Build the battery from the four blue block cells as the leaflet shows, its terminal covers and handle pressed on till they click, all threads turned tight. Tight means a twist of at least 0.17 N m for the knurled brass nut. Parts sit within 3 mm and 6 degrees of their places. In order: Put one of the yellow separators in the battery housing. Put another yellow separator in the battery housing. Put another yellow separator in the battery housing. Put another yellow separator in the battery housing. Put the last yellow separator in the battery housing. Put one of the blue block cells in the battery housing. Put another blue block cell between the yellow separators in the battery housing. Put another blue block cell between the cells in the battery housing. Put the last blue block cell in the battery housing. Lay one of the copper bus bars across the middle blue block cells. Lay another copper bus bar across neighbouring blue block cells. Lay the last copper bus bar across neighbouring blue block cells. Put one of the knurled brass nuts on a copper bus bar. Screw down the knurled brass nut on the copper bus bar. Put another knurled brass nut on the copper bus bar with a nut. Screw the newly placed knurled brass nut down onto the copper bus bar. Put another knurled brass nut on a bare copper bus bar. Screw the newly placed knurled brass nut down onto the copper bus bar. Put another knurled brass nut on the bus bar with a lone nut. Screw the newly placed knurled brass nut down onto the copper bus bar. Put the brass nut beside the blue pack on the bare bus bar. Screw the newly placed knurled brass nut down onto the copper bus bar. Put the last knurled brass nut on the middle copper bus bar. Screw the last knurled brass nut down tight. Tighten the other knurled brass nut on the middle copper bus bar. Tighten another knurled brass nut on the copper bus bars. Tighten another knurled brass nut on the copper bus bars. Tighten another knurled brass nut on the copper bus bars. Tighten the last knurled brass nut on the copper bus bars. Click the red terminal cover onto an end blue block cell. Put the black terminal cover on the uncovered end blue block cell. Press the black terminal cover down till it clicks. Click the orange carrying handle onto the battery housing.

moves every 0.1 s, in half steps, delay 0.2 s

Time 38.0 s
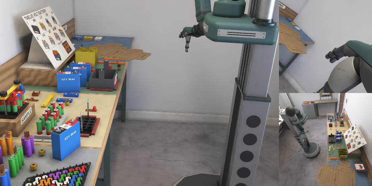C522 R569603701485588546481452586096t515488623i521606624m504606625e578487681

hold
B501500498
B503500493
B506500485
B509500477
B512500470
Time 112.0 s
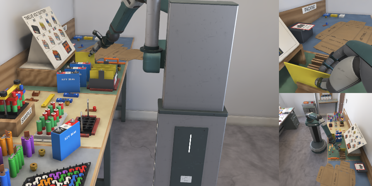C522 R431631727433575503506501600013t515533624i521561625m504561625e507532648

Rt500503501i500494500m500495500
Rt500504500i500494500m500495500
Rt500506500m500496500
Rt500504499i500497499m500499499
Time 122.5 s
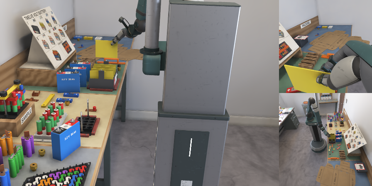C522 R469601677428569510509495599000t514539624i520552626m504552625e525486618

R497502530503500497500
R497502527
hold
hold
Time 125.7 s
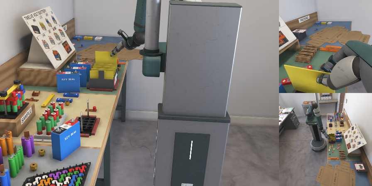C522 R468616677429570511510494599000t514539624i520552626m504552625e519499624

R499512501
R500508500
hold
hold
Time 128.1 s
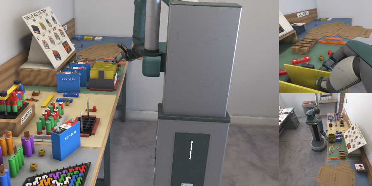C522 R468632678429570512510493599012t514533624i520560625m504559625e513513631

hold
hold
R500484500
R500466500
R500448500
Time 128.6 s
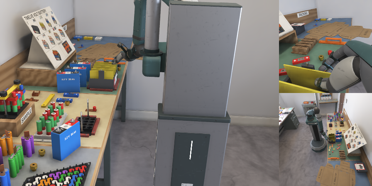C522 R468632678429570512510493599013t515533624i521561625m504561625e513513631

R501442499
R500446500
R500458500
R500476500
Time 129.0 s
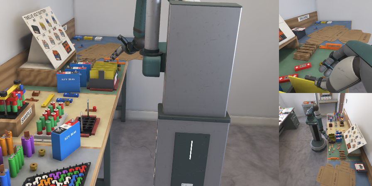C522 R468621678429570512510493599013t515533624i521561625m504561625e516504627

hold
hold
hold
Rt500498501i500504501
Rt499483503i501522502m499512502
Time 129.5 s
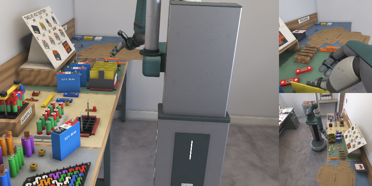C522 R468617678429570512510493599013t515533624i521561625m504561625e518500625

Rt499459499i501546495m499536500
Rt500443487i500557484m500554491
Rt501449480m500553482
Ri499525485
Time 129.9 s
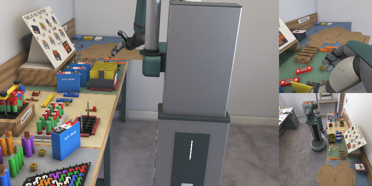C522 R468617678429570512510493599070t514505626i522595625m503585627e518500625

Rm500516489
Rt500496496i500505496
Rt500499498
R494498497499498499500t500507506i500489509m500490509
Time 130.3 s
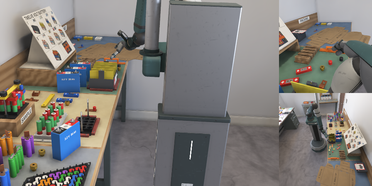C522 R468617678429570512510493599096t515464607i521629607m504629609e518500625

R486498492501494496500t500509508i500497502m500499501
R474496484504488493500t500512507i500492504m500496501
R462496476504484490500t500501501i500495504m500495504
R445494462505478486500t500499500i500498503m500497504
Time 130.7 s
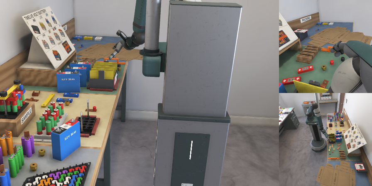C522 R466617677430571510507492599096t515471613i521624611m504626612e518499624

R427492449509468481500i500499502m500497503
R413490435513462477500t500501500i500498501m500497502
R405490423513456474500t500503501
R404488413515454475500t500511505i500490505m500495502
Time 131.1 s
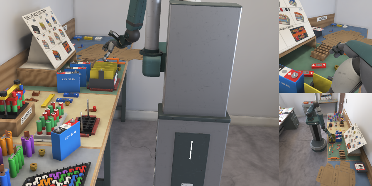C522 R454616668438578502487487598096t515472614i521621615m504622615e514498619

R408488408516454477500t500501501i500500501m500500501
R410490403518454478500t500509504i500496502m500497501
R414490398518452478500t500496498i500504498m500502500
R418490391518452478500
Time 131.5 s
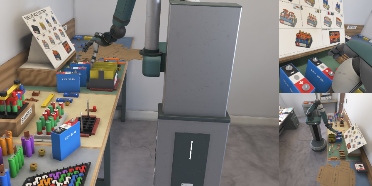C522 R436614650454589494453482587096t515478617i521616618m504618618e508495609

R424490388518452481500
R429490385519452482500
R433490381521452484500
R441490379519452485500
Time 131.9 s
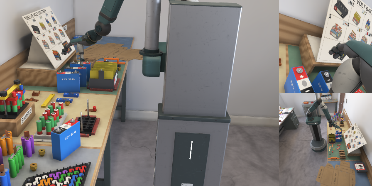C522 R420613628470595494424481563096t515475616i521618616m504620618e502494598

R446492376521452487500
R452492373521452487500
R457492370521452487500
R464492368521452489500
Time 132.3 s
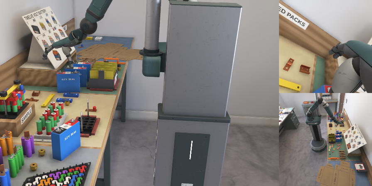C522 R408611604482598501406483529096t515475615i521619616m504620618e498494587

R470492368522452491500
R476492371521452492500
R483494377518456492500
R489494394515462495500
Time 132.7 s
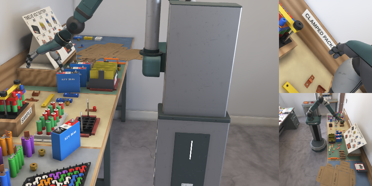C522 R402610581488599510401489497096t515475615i521619616m504620618e495495576

R494496418511472497500
R498496441508480497500
R498498458506486497500
R499498472503490500500
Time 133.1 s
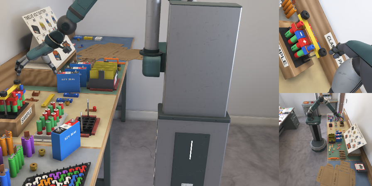C522 R399608559488597520406495467096t515475615i521619616m504620618e494496567

hold
R501500496
R501500499
hold
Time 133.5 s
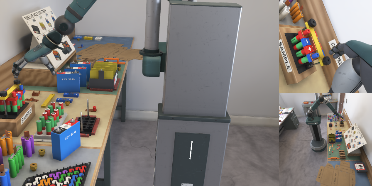C522 R399608554488597521408497461096t515475615i521619616m504620618e494496564

hold
B501500500
B508500500
B522500500
B538500500
B551500500
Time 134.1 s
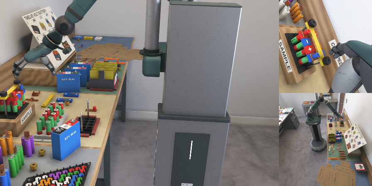C522 R399608555488597521408497461096t515475615i521619616m504620618e494496565

B558500500
B559500500
B554500500
B544500500
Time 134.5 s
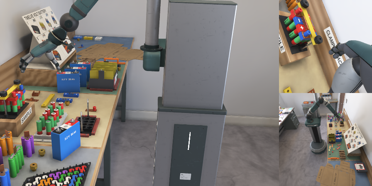C522 R400608575488597521408497461096t515475615i521619616m504620618e495496584

B531500500
B515500501
B504500505
B499500514
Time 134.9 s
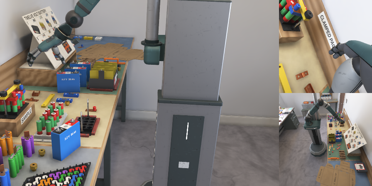C522 R401608593488597521408496461096t515475615i521619616m504620618e496496603

B499500527
R500500500 B499500540
B500500551
B500500560
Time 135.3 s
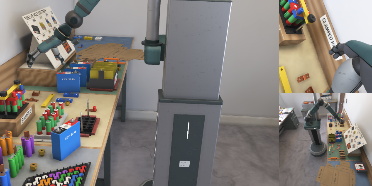C522 R402608588487597521409497458096t515475615i521619616m504620618e496496602

B500500567
B500500573
R501498499 B500500578
B500500581
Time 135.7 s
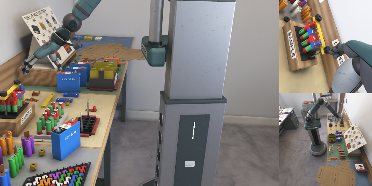C522 R405608562484597518418497443096t515475615i521619616m504620618e496496591

R501500499 B500500580
B500500577
B500500573
B500500568
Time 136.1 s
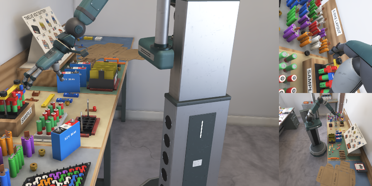C522 R417608527480597514433497426096t515475615i521619616m504620618e499496576

B500500560
B500500551
R500500503 B500500540
B500500529
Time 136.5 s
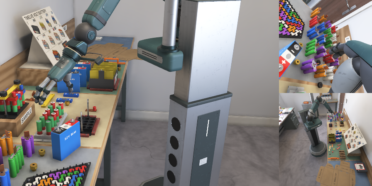C522 R434608500478597509449497414096t515475615i521619616m504620618e504496565

R499498501 B500500515
R499498501
hold
hold
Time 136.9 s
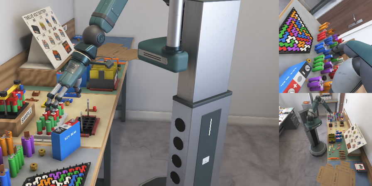C522 R443608489477597507457497410096t515475615i521619616m504620618e507496560

hold
R500516500
R500534500
R500552500
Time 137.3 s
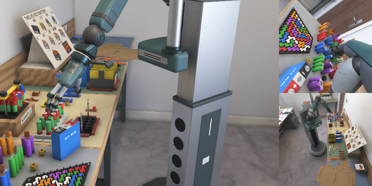C522 R442608489477597507457497410096t515475615i521619616m504620618e507496560

R500560500501498501500
R500556500
R500542500
R501524501
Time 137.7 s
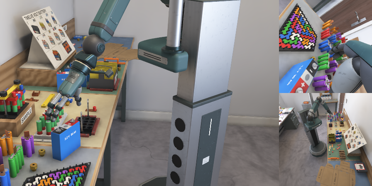C522 R442618489477597508458497410096t515475615i521619616m504620618e504501557

hold
hold
hold
hold
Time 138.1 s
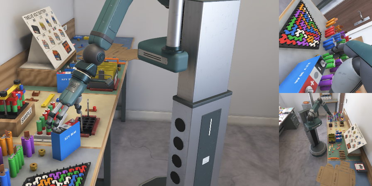C522 R442624489476597508458497409096t515475615i521619616m504620618e502505555

hold
R501498499
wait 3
R500512500
R500526500
R503534500
R503532500
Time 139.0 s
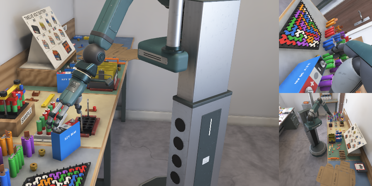C522 R442624489476597508458497409096t515475615i521619616m504620618e502506554

R501528499499502499500
R501526499
R500516500
hold
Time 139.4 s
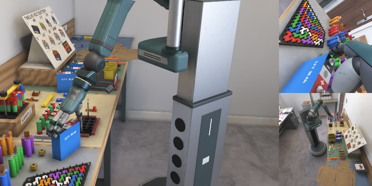C522 R443631489477597508457497410096t515475615i521619616m504620618e500510552

hold
hold
Rt500502502i500495504m500494504
Rt500505503i500495503
Ri500494504m500494504
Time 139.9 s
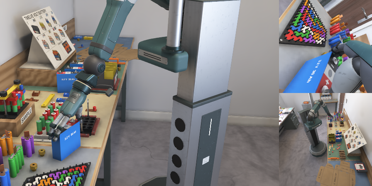C522 R443633489477597507457497410096t515475615i521619616m504620618e499512552

Ri500499500m500494503
Rt500502501m500494503
Rt500502501m500494503
Rt500502501m501500500
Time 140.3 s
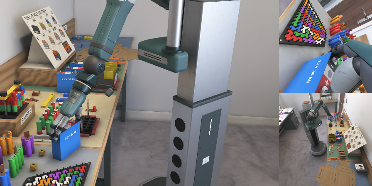C522 R443633489477597507457497410096t515480618i521616619m504612622e500511552

Rt500502501m500500499
R501500501t500503502
Rt500503502
Rt500503502
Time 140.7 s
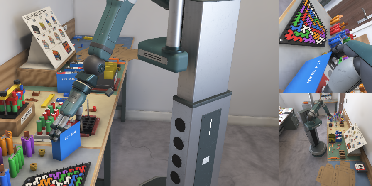C522 R443633489477597507457497410096t515483620i521616618m504611623e499512552

hold
Rt500516503i500489504m500493501
Rt501535504i500478506m500487502
Rt502547502i499470507m500481502
Rm500481502
Rt501542501m500481502
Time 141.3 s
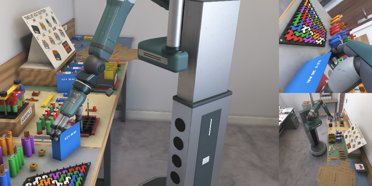C522 R443633489477597507457497410096t515490622i521612619m504610623e500511552

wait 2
R499482501
R499462501
R497438500
R500418500
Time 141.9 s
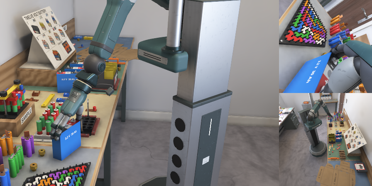C522 R443632489477597508457497410096t516490622i521610620m504609623e500511552

R499400504
R498392514500502500500
R490408548500508500500
R485432584500514500500t499540500i500473506m501478501
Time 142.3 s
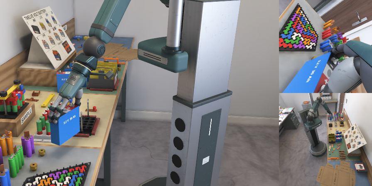C522 R443615489477597508457497410096t517491623i521612619m504611623e504501557

R481460611500516500500
R483478621500518500500
R489490626500520500500
R495490626500520500500t497539500i500472506
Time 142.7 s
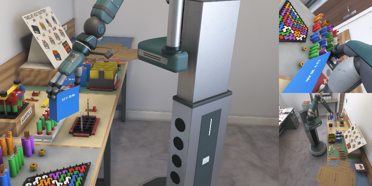C522 R440603507478597510448497414096t517492624i521612619m504611623e508489568

R502490627500520500500
R507488630500522500500
R514488628500522500500
R519490624501520501500
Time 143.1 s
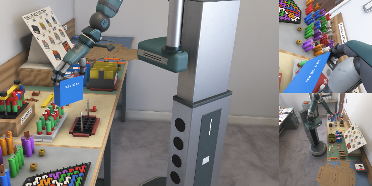C522 R440602533480597512436496423096t516492623i522613619m505612623e510482579

R521490607503518500500
R520490590501516499500
R517492567500514500500
R513494548500510500500
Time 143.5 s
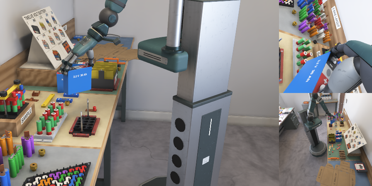C522 R444601556482597515426497433096t516492623i522613619m505612623e515476590

R505496527
R500494511
hold
hold
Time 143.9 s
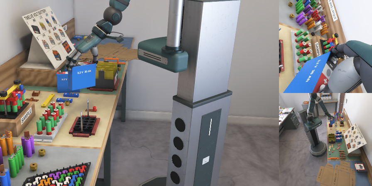C522 R446600564483597516422497437096t516492623i522613619m505612623e518474594

Rt498538500m499476502
hold
B503500500
B505500501
B505500500
B502500496
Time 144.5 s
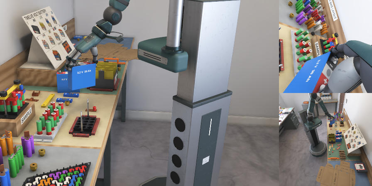C522 R446600564483597517422497437096t516492623i522613619m504612623e518474594

B500500487
B500500474
R500496503 B500500460
B500500449
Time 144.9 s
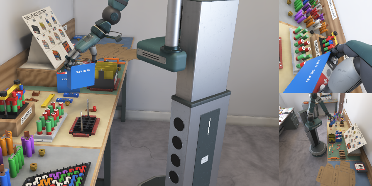C522 R445600567483597517422497438096t516492623i522613619m504612623e517474596

B500500440
R503494500 B500500432
R503494503 B500500426
R502494504 B500500422
